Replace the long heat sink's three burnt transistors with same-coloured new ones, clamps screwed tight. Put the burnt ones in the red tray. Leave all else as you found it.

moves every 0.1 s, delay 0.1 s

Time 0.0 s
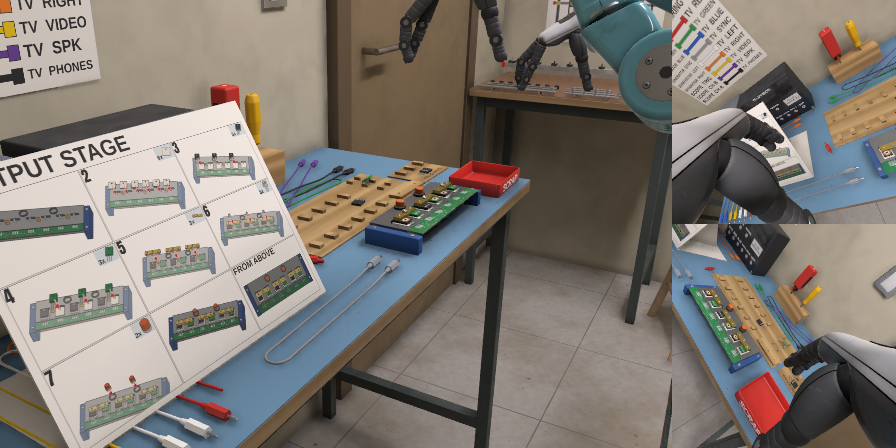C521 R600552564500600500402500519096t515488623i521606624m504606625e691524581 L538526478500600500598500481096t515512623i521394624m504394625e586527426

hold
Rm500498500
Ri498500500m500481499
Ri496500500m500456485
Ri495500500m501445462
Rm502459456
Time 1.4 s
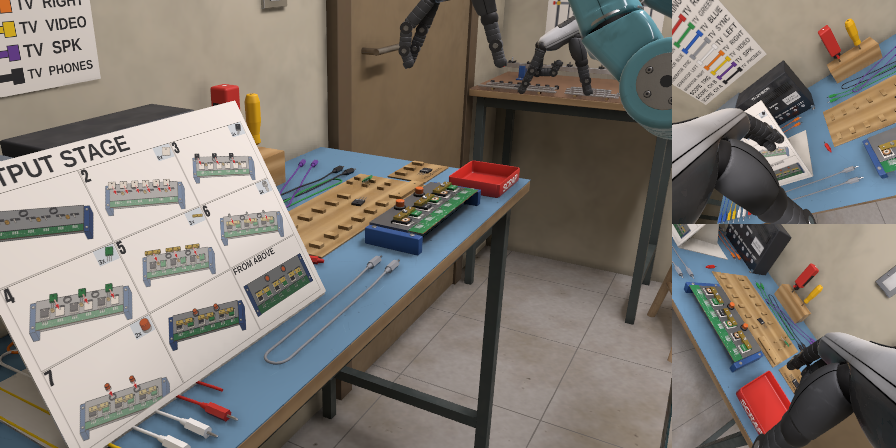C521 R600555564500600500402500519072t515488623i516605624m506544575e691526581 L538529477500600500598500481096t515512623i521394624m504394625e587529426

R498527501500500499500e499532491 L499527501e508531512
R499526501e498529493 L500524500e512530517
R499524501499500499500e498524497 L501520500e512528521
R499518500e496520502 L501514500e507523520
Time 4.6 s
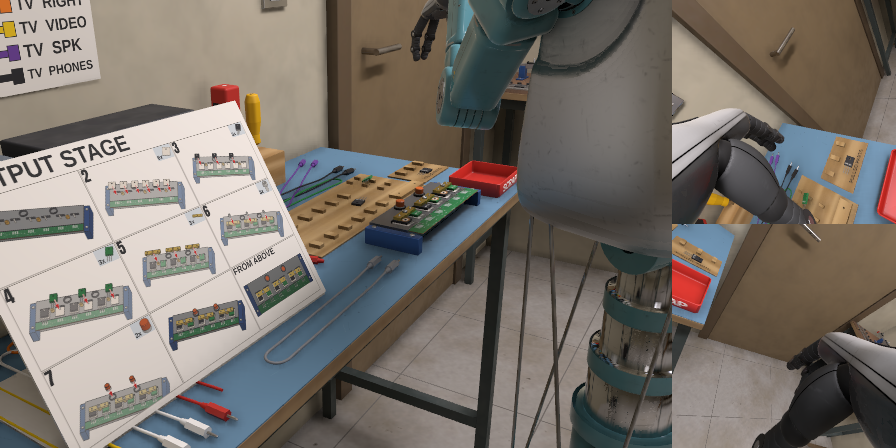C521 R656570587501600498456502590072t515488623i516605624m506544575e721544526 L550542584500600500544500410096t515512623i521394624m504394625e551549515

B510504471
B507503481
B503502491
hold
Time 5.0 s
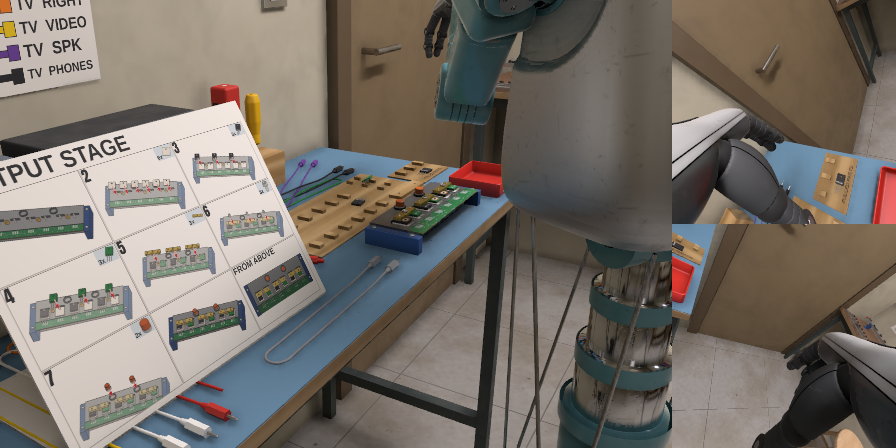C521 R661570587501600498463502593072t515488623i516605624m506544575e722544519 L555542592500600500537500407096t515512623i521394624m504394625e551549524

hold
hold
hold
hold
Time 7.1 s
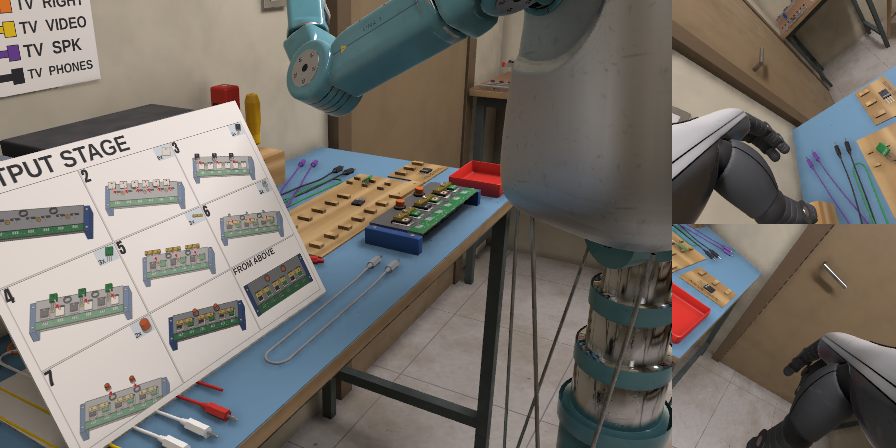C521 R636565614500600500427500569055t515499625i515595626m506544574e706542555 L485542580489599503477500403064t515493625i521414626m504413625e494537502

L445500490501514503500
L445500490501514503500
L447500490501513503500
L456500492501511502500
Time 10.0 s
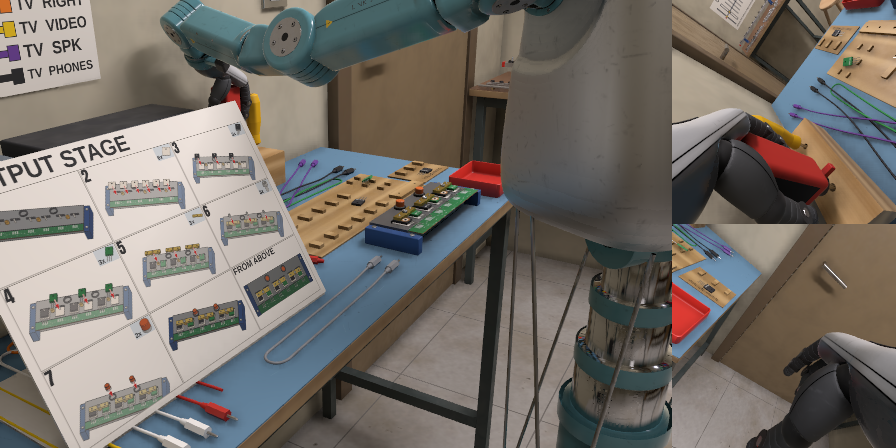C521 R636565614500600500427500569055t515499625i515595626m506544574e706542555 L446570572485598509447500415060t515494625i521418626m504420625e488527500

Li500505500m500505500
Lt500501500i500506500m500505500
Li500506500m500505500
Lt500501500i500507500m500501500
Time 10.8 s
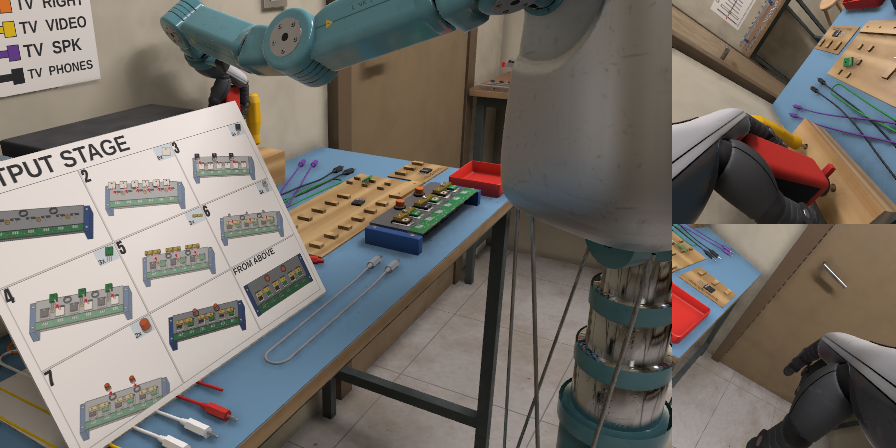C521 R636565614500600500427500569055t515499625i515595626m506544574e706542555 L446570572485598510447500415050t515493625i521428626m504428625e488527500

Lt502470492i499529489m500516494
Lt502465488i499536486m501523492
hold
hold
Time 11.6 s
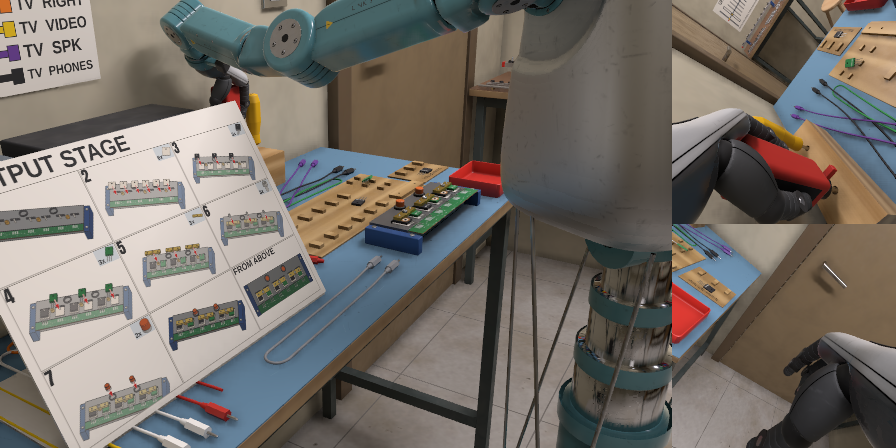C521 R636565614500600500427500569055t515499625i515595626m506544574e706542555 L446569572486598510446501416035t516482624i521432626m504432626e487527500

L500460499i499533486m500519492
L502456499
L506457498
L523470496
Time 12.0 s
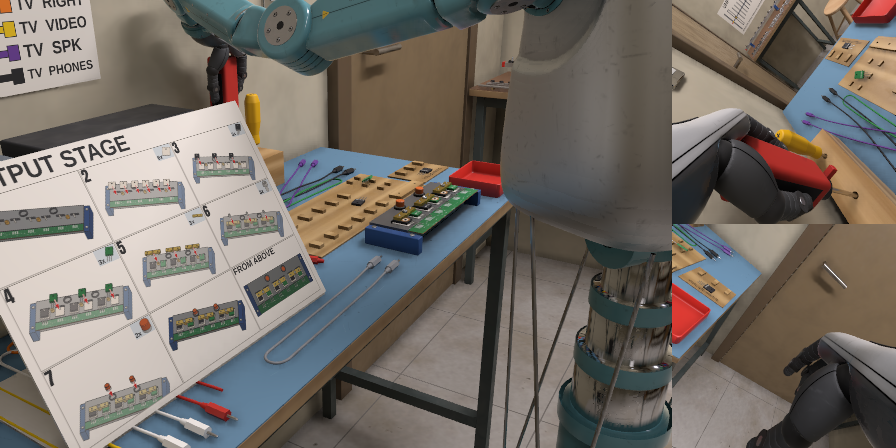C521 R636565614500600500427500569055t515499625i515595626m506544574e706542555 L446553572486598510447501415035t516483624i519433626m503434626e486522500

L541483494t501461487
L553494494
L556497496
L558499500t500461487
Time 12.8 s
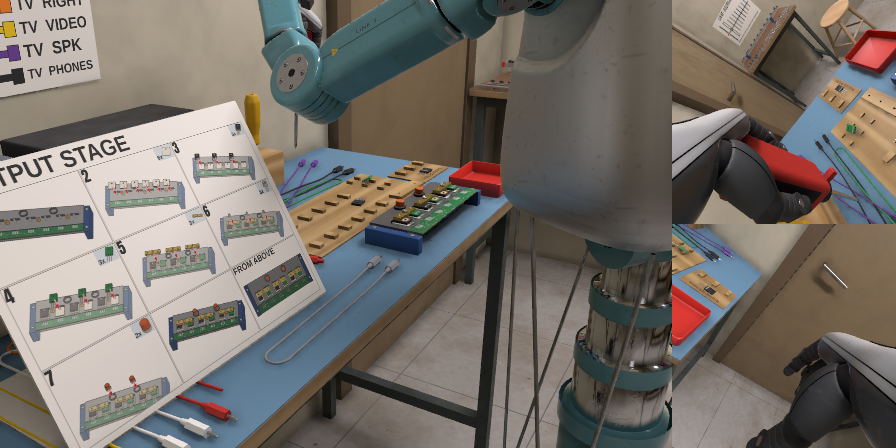C521 R634565613498600498427500568055t515499625i515595626m506544574e704543556 L485545570484598509447500415035t514484624i519433626m502434626e491540493

R460492491478497517500 L557498506e509506507
R455491489476497519500 L557498505e507503508
R455492489475497519500 L557499504
R455492489475497519500 L558498505e514504517
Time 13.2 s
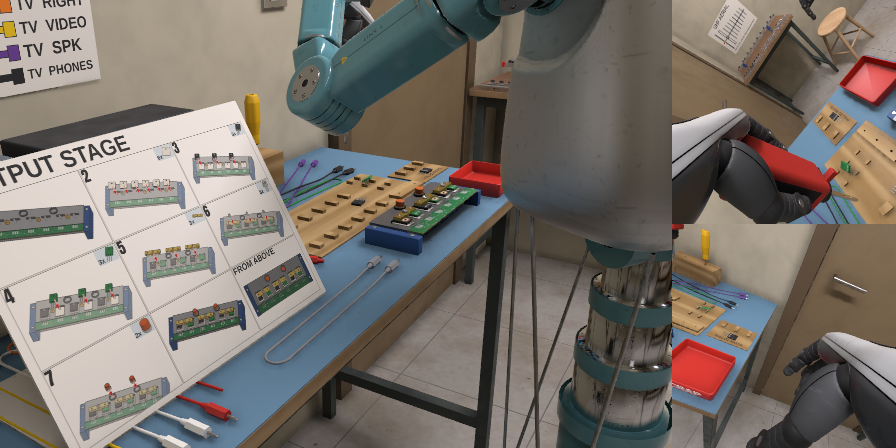C521 R618561609476592468424503565055t515499625i515595626m506544574e693547561 L509544572485598509446500416035t514484624i519433626m502434626e496544496

R454493489476497519500 L558498506t501461488e511499518
R454493488476497519500 L557498505e514499521
R454494487475497519500 L557499505500501500500e520501524
R454494488476497519500 L557498505e518496525
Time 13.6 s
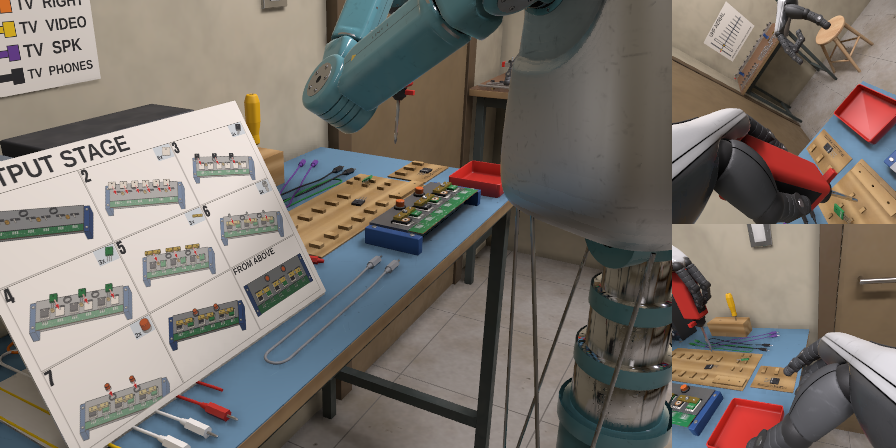C521 R597557603456565438420504560055t515499625i515595626m506544574e677551564 L534544574485598509446500416035t514484624i519433626m502434626e502544504

R454495488476498519500 L556498505e518494525
R461496489480498516500 L547499504e519497522
R471497491485498512500 L536499503
R483498495491500507500e488501498 L521498501
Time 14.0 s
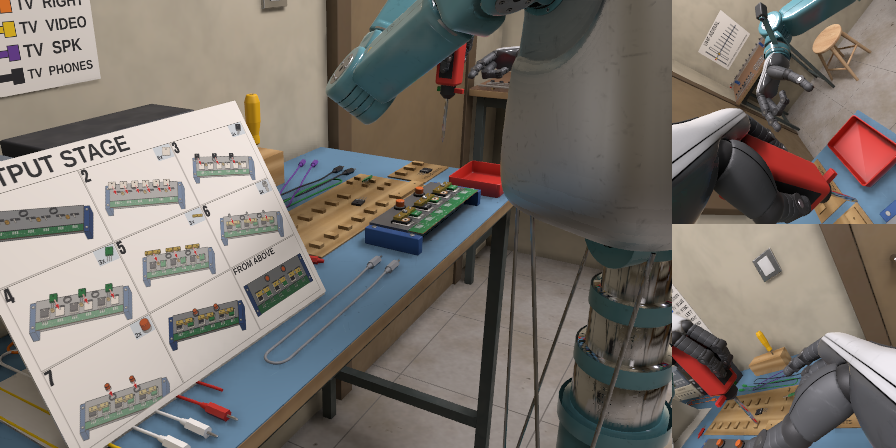C521 R578553597447527420417501555055t515499625i515595626m506544574e660555562 L556544575485598509446499416035t514484624i519433626m502434626e511543515

Re498500500 L509498500
hold
hold
hold
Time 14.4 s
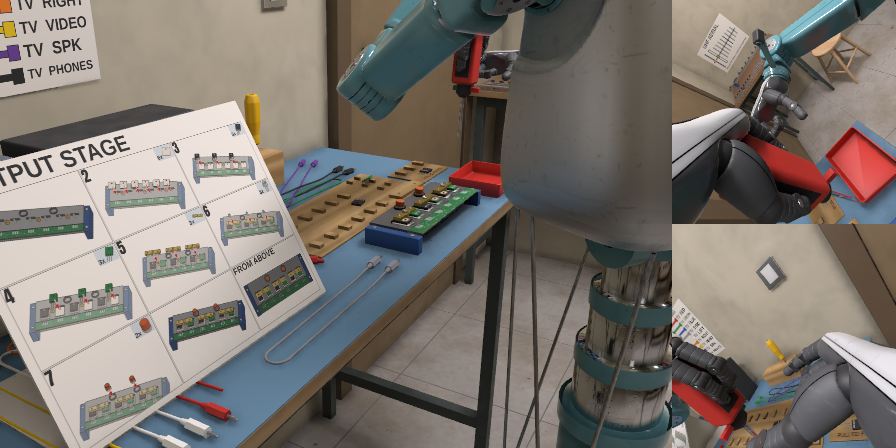C521 R574552596446517418416500555055t515499625i515595626m506544574e657555562 L562544576485598509446500416035t514484624i519433626m502434626e514543517

B499500502
B498503512
Lt500461488 B496506526
B493509540
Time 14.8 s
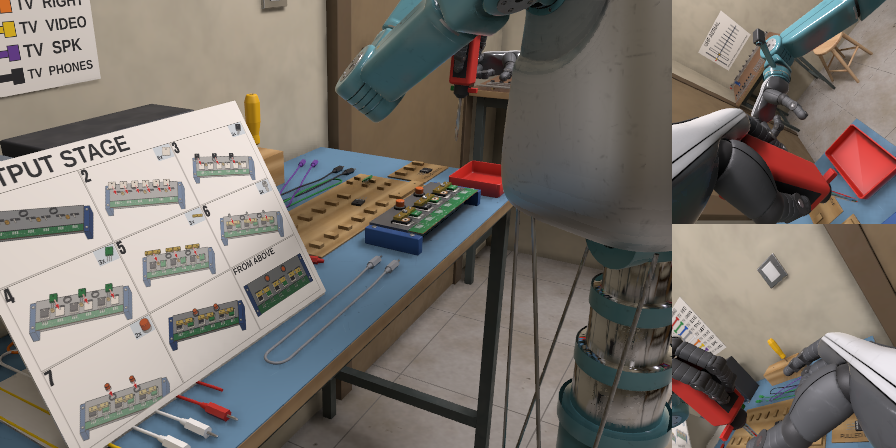C521 R571553594448517416415500553055t515499625i515595626m506544574e655555562 L559544574485598509448500415035t514484624i519433626m502434626e513543515

B490512552
R500499499 L500499499 B488514562
B487515568
B487515570
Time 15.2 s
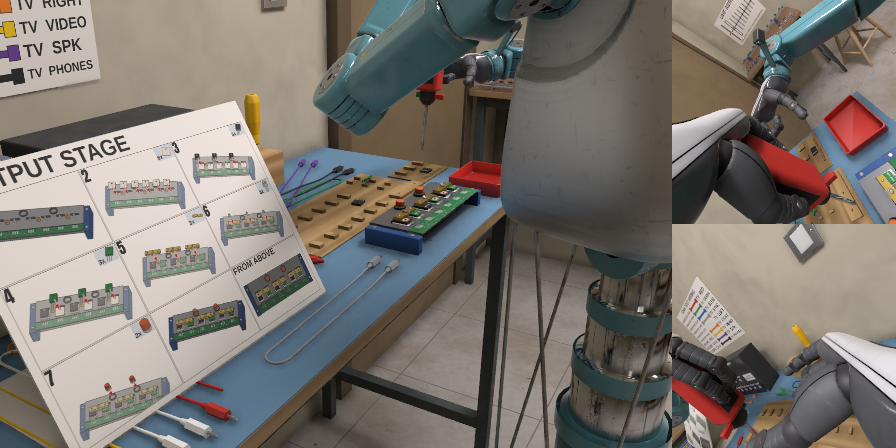C521 R548552579463517409407500538055t515499625i515595626m506544574e639555562 L540544557483598506463500407035t511484624i519434626m502433626e505543494

B487515568
Lt504461488m502519491 B488514563
B490512555
B492510545
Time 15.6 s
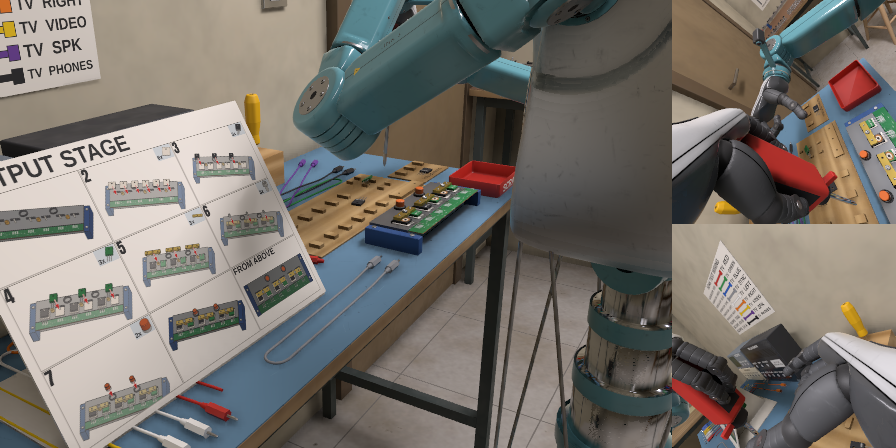C521 R524552556482517403402500518055t515499625i515595626m506544574e616555558 L521544533483598503482500402035t511484624i519434626m503433626e500543464

B494507532
B497504517
hold
hold
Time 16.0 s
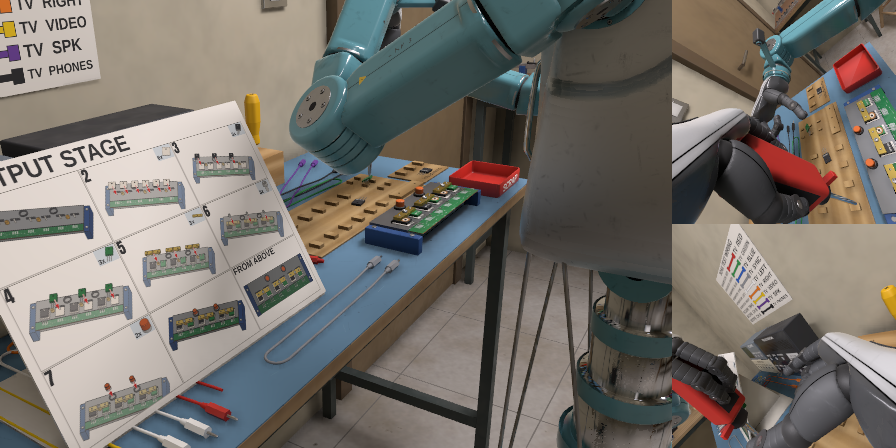C521 R516552546490517402400500510055t515499625i515595626m506544574e606555554 L515544522482598502491500400035t512484624i519434626m503433626e500543448

hold
hold
hold
L502499498
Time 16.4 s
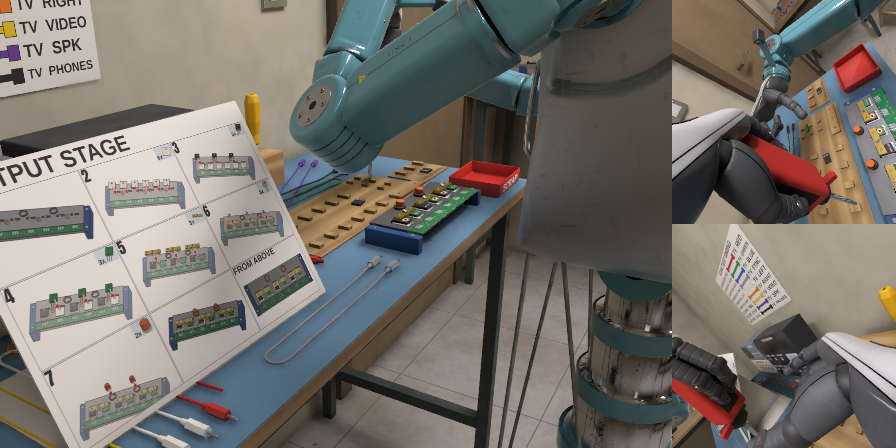C521 R517552546490517402401500510055t515499625i515595626m506544574e606555554 L515544523482598502491500400035t512484624i519434626m503433626e500543449

R500500498 L504499497
R499502487500499500500 Lt505461488
R498503474500498500500e505507493
R497505464500498500500e507508492
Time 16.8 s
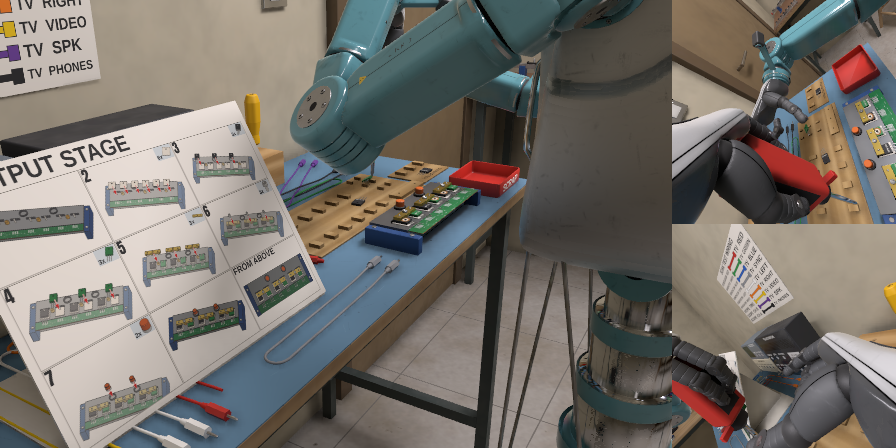C521 R516553543491517402400500509055t515499625i515595626m506544574e606556554 L516544522482598502490500400035t512484624i519434626m503433626e500543448

R497506459500498500500e508508493
R497505461500498500500e506506495
R497504467500498500500e503506494
R495503478e499503495
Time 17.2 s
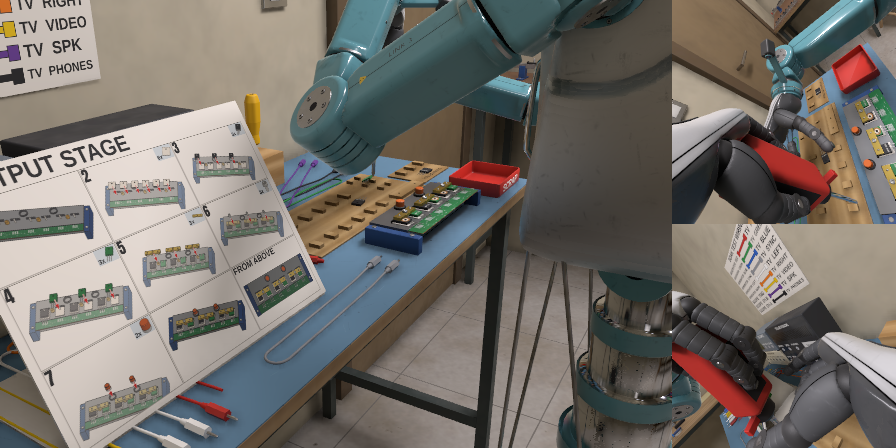C521 R515555527494518402400500506055t515499625i515595626m506544574e609559551 L516544522482598501491500400035t513484624i519434626m503434626e500543448

R492502487e495499499
R489500495e492495503
R488500499e489493503
R487500501e488493502
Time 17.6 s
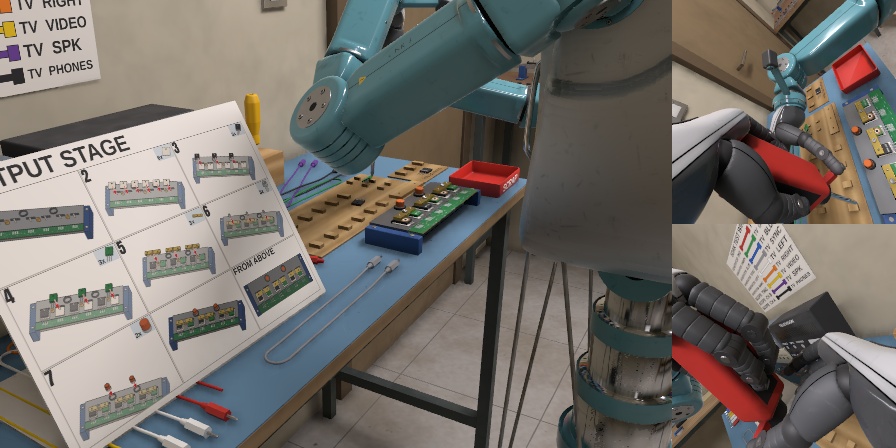C521 R511556522495518402400500505058t515497624i515595626m506544574e607559550 L516544522482598501491500400035t512484624i519434626m503433626e500543448

R487500501t500504500
R492500501
R498499501t500505500
R509499503t500508501
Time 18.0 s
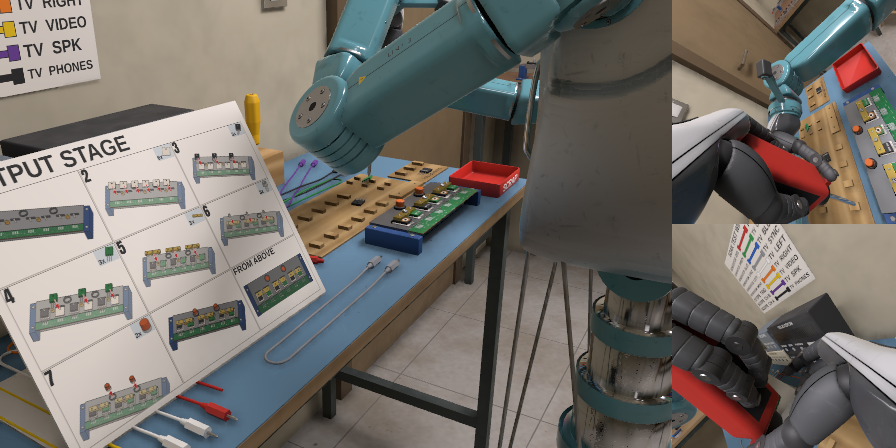C521 R507556522495517402400500505061t515494623i515595626m506544574e603557550 L516544522482598502491500400035t512484624i519434626m503433626e500543448

R518499508t500508501
R517496525t500507501e511500507
R510493542t500501500 L502499502500501499500
R507493551t500498500 L510501510501502499500
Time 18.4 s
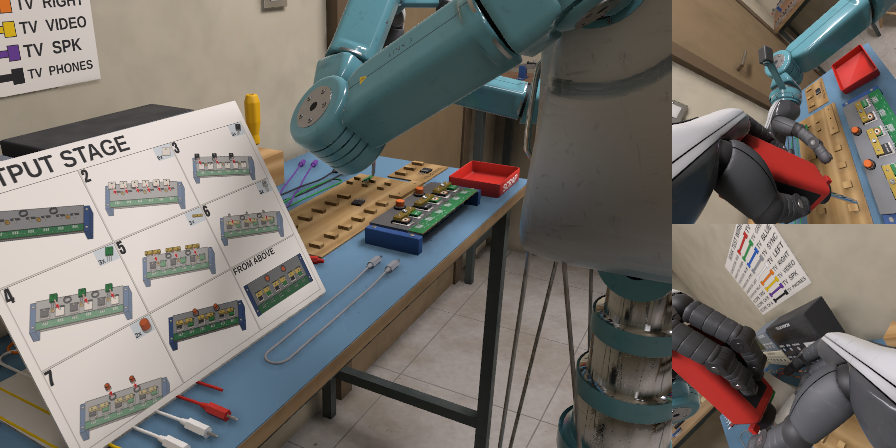C521 R513555529494518402400500506052t515502625i515595626m506544574e608558552 L516544522482598502490500400035t513484624i519434626m503433626e500543448

R511494553502500500500t500502500i500499500 L521503520501503499500e504496514
R520498550512502498500t500505496i499494497 L532505530501505499500e500487519
R529502545523504495500t500511490i500490491 L538506536502507499500e499481523
R535506540528505494500t501512483i500489486 L541507538502507499500e508486528
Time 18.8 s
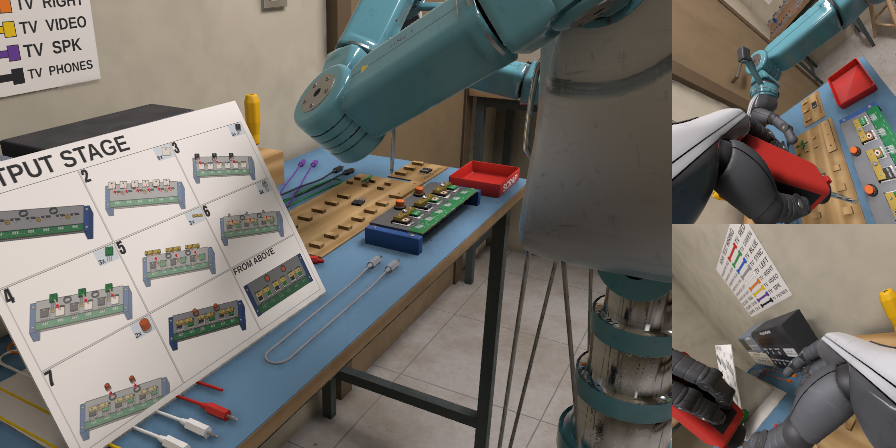C521 R519554551493529405400502508046t515505623i515590624m506544574e608551561 L526546532484599504484501401035t513484624i519434626m503434626e501541454

R538509537529505494500t501509486i501489485 L541507539502507499500e518494531
R540510536529505494500t501510491i501490490 L541509539502508498500e524499530
R539509535528505495500t500510497i501490496 L539511536503508498500e520496525
R538510534528505495500t500505499i500496499 L528517526e510495514
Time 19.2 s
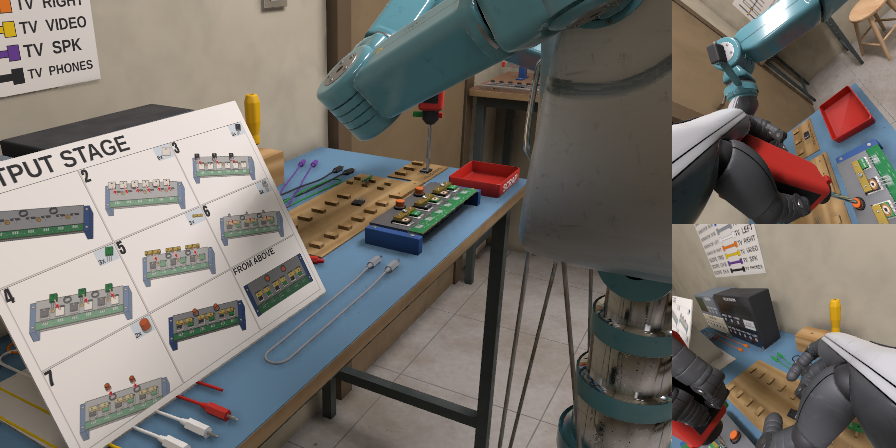C521 R536559567490566426402505518025t517519607i516575608m506544574e626545571 L544550548487599508474504404035t513484624i519434626m503434626e508537466

R538511534528504494500t500506498i500497498m500500499 L515520514502502500500e505501504
R538511534529505494500t500497500i500498500m500500501 L505514505501501500500
R538511534529505494500t500499500i500496500
R538512533528505494500t500501501i500497501m500500501 L500500500
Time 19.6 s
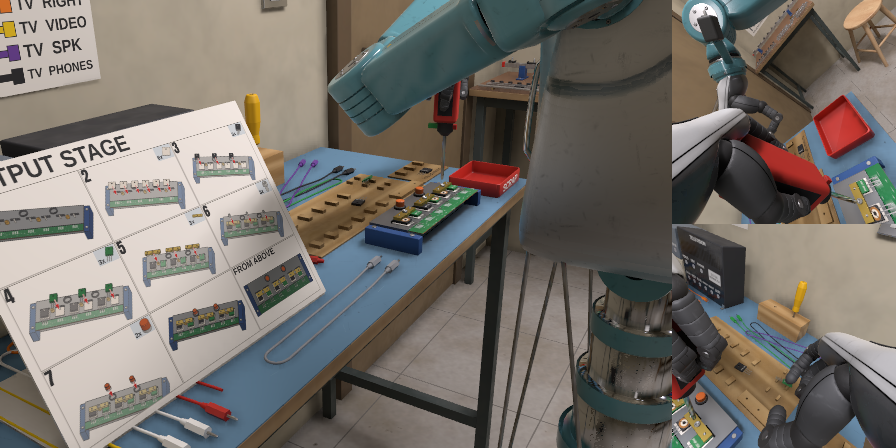C521 R552564583493591460404504527019t517523606i517570607m506544574e643539575 L550556554487599510471506405035t513484624i519434626m503434626e511537470

R536512532527505494500
R530510527522504495500t501505498i501494498m500500499 L500499500
R522507519516503497500t501513495i502487494m500500497
R512504510509501498500t500501500i500499500m500500499
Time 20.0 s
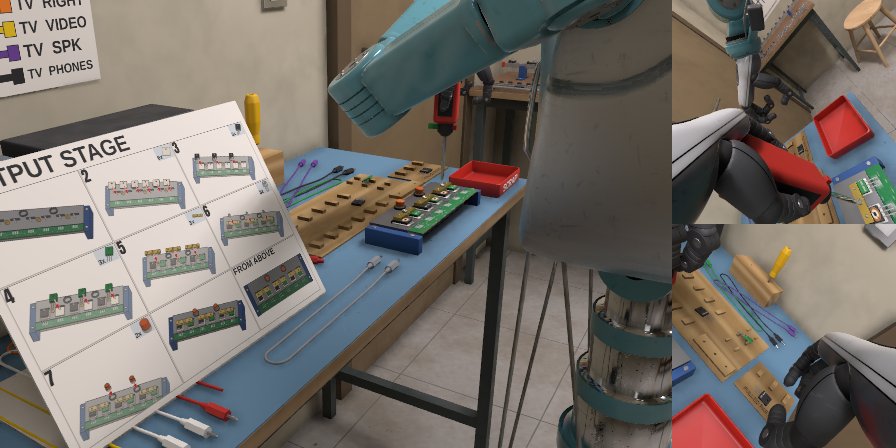C521 R566569597499600494406501534012t517527605i518565606m506544574e658532575 L550557554487599510471506405035t513484624i519434626m503434626e511537470

Rt500497502i499505503m500500501
Ri499508503
hold
hold
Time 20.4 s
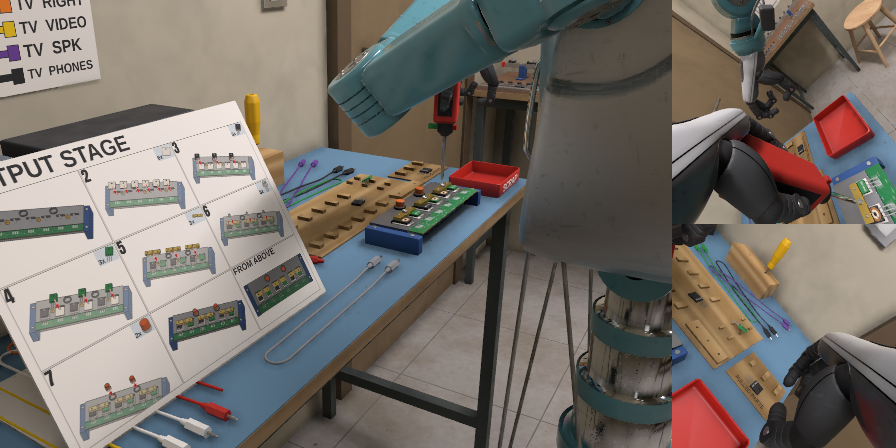C521 R568570598500600500406500535013t517527606i518567608m506544574e661530575 L550557554487599510471506405035t513484624i519434626m503434626e511537470

R500500500 L500503500
L500507501500500499500
L500508501
L500505500
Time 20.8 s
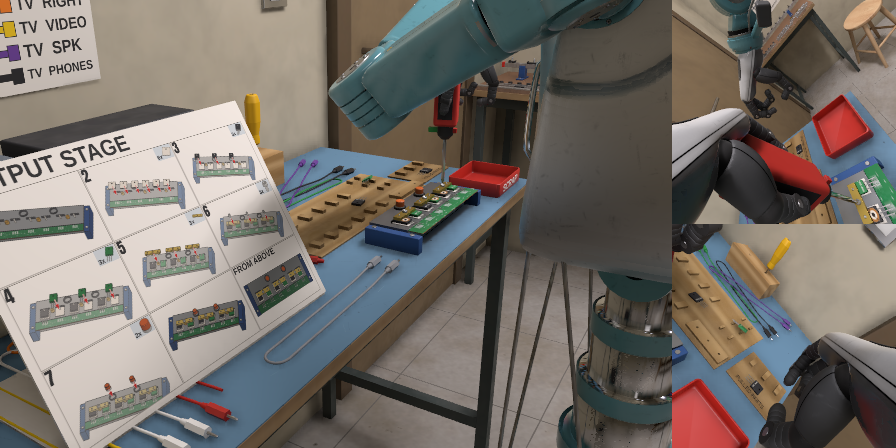C521 R568570598500600500406500535014t517526607i518568607m506544574e661530575 L550559554488599510471506405035t513484624i519434626m503434626e512538469

L500503499
L500504499
L500505500
L500506500
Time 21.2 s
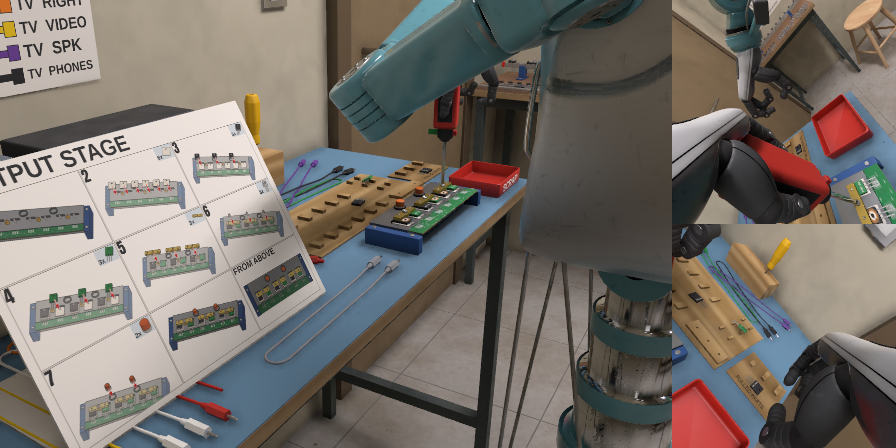C521 R568570598500600500406500535014t517526607i518568607m506544574e661530575 L550559554488599511471507405035t513484624i519434626m503434626e512538469

L500508500
L499510499
L499511499t506461489m502520491
hold
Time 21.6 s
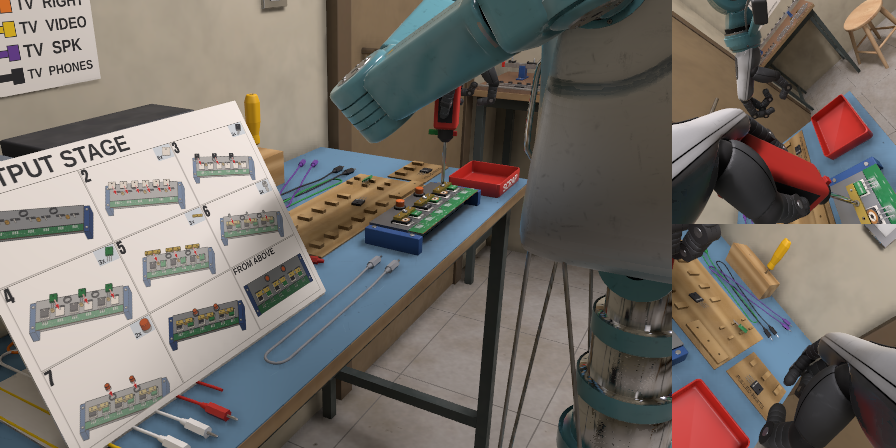C521 R568570598500600500406500535014t517526607i518568607m506544574e661530575 L550560554488599511471507405035t512484624i519434626m503433626e512539469

hold
Lt506460487i501530487m502517493
hold
hold
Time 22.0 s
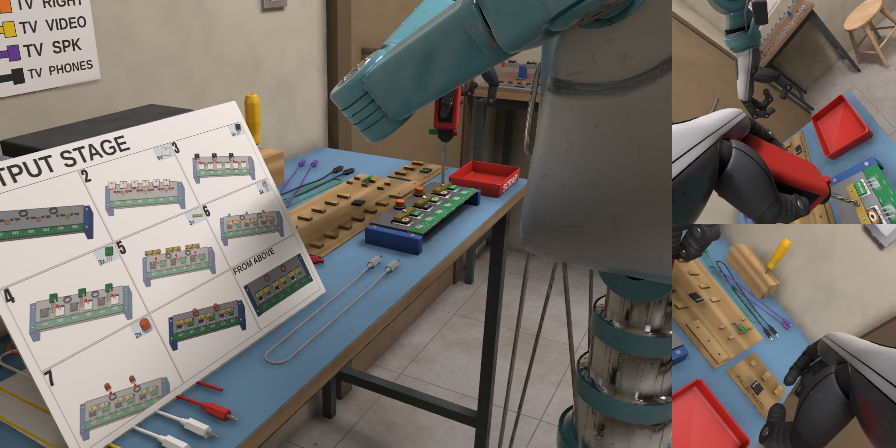C521 R568570598500600500406500535014t517526607i518568607m506544574e661530575 L550560554488599511471507405035t513484624i519434626m504433626e512539469

L499509499
hold
hold
hold
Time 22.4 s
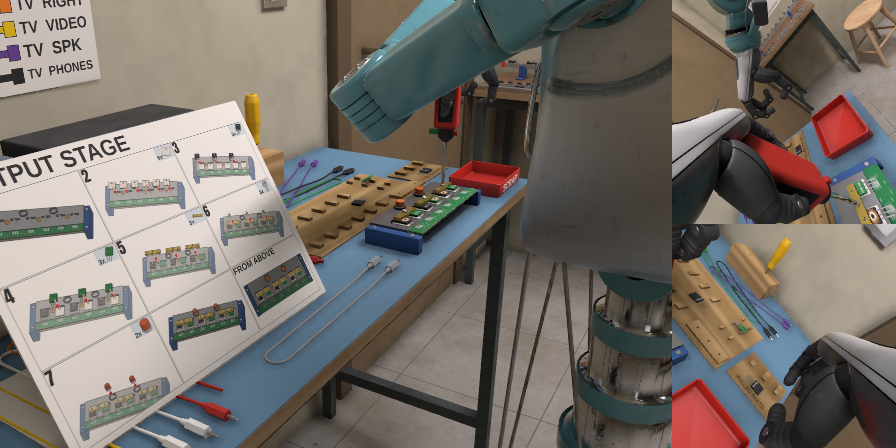C521 R568570598500600500406500535014t517526607i518568607m506544574e661530575 L550559554488599511471507405035t513484624i519434626m505433626e512538469

hold
hold
hold
L498510500
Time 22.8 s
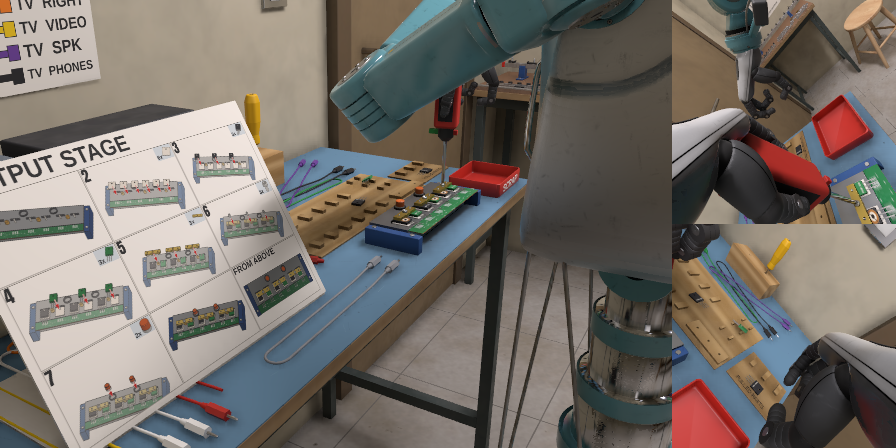C521 R568570598500600500406500535014t517526607i518568607m506544574e661530575 L550559554488599511470507405035t512484624i519434626m505433626e512538469

hold
hold
L499510499
hold
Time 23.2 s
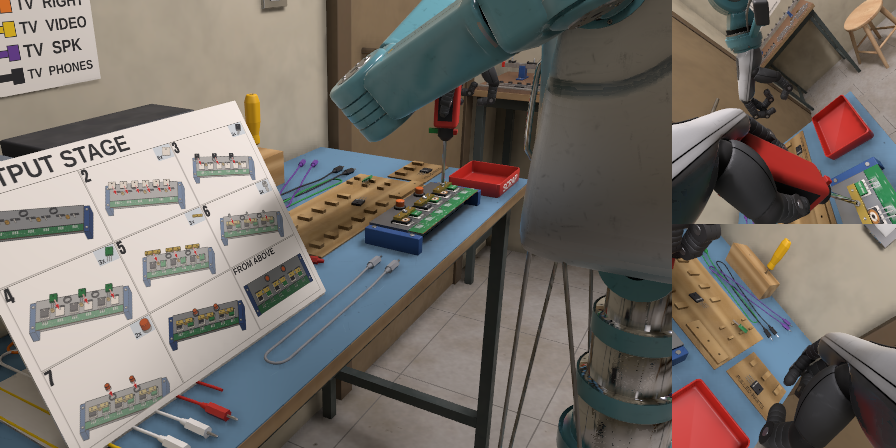C521 R568570598500600500406500535014t517526607i518568607m506544574e661530575 L550559554488599511471507405035t513484624i519434626m505433626e512538469

hold
hold
hold
hold
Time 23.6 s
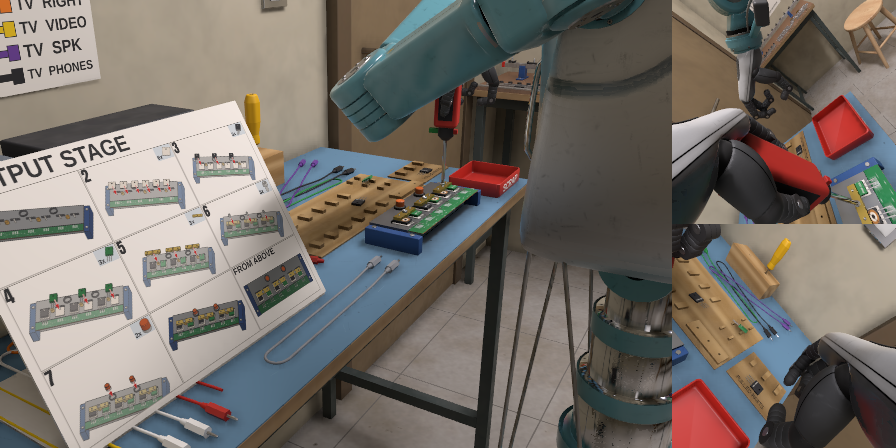C521 R568570598500600500406500535014t517526607i518568607m506544574e661530575 L550559554488599511471507405035t512484624i519434626m505433626e512538469

L498510499
L498506499
L499502500
L499497500
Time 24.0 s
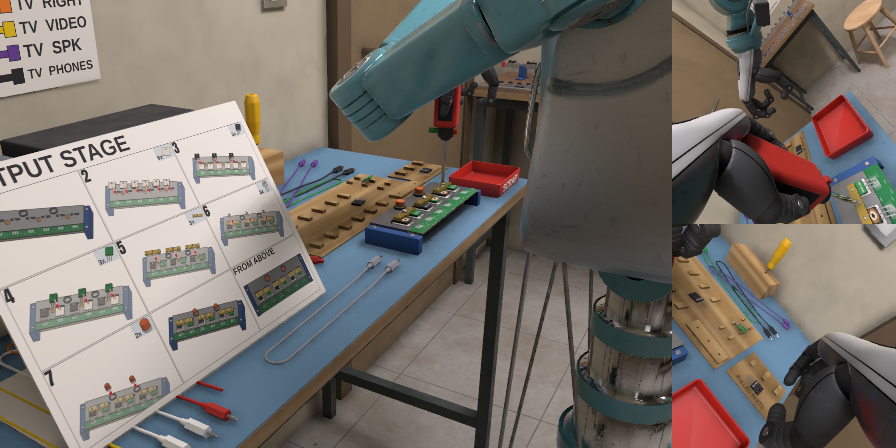C521 R568570598500600500406500535014t517526607i518568607m506544574e661530575 L550559554488599511471507405035t513484624i519434626m505433626e512538469

L500491499
L500486499e493487503
L500485498e489482503
L494490491e486489494
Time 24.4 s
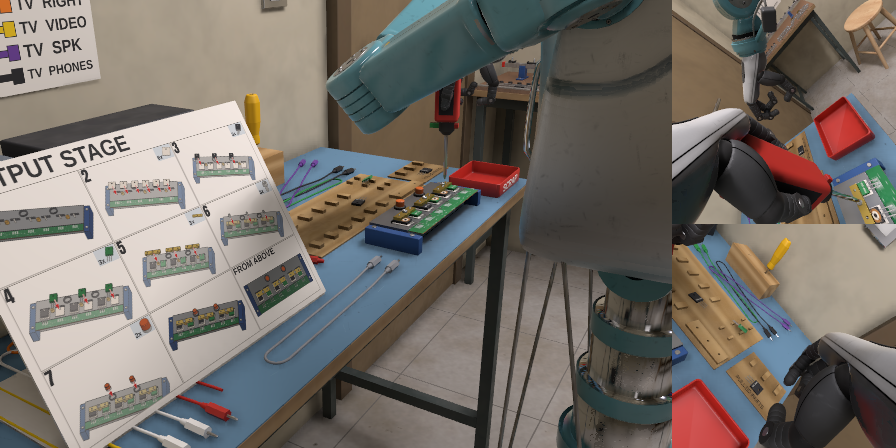C521 R568570598500600500406500535014t517526607i518568607m506544574e661530575 L550555554488599510471506405035t514484624i519434626m505433626e511536470

L488497481
L481500470
L478502464
L482505469
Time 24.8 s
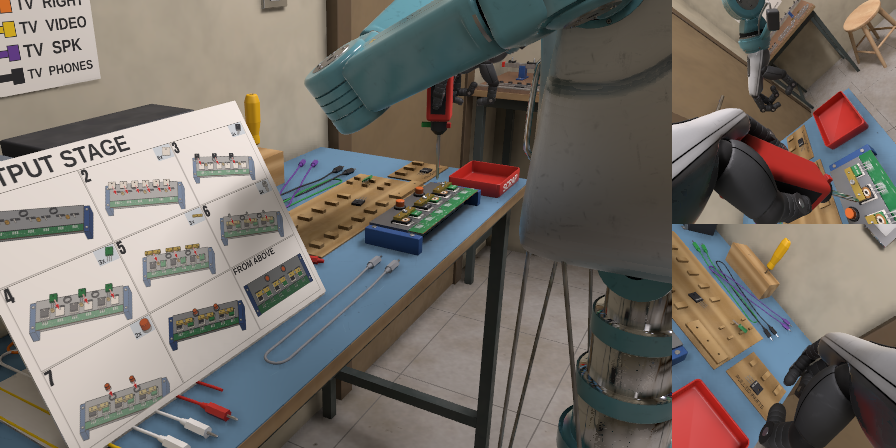C521 R568570598500600500406500535014t517526607i518568607m506544574e661530575 L544554545488599510471507405035t514484624i519434626m505433626e504534464

L488507479t503460487
L494505490
hold
hold
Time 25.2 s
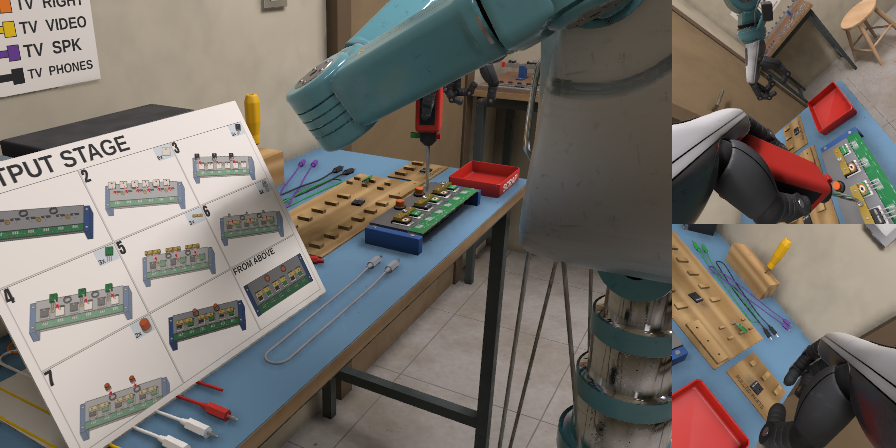C521 R568570598500600500406500535014t517526607i518568607m506544574e661530575 L539556537488599510471507405035t514484624i519434626m505433626e499537454

hold
hold
L500503500500500501500
L500507500
L500507500501500501500
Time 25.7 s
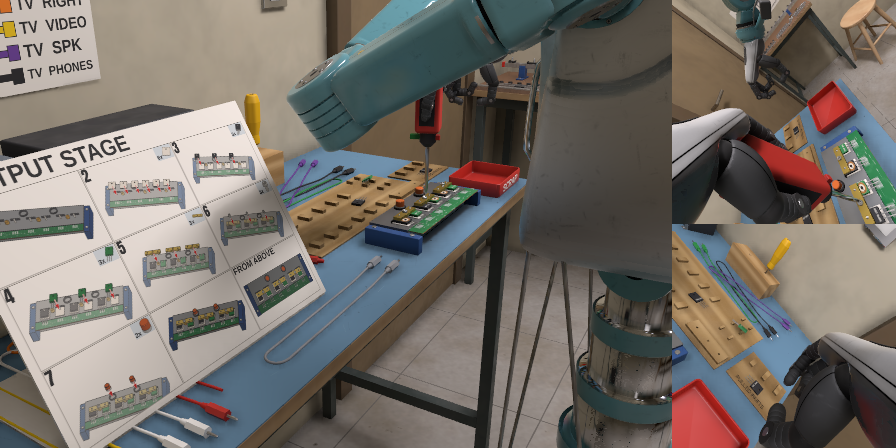C521 R568570598500600500406500535014t517526607i518568607m506544574e661530575 L539557537487599510471506405035t514484624i519434626m505433626e499537454

L499505500t502460487
L500504500500500500500
L500503500
L500503500
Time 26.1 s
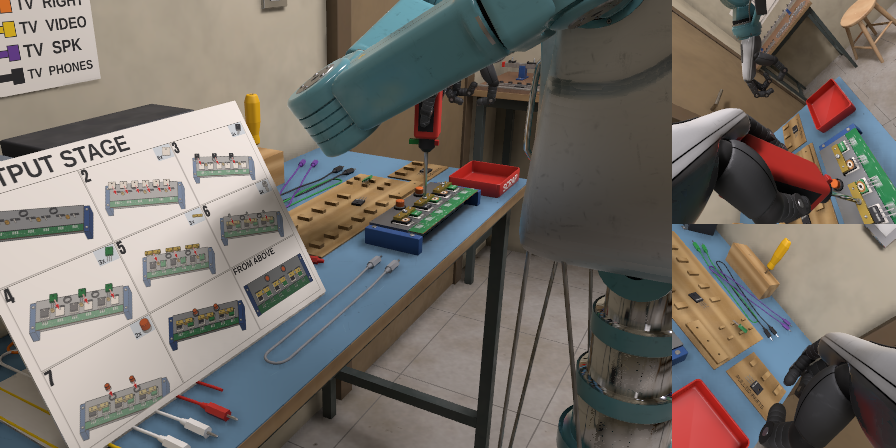C521 R568570598500600500406500535014t517526607i518568607m506544574e661530575 L539559537487599511471507405035t513484624i519434626m505433626e499539453

L500504499
L500505499
L499507500
L499508500
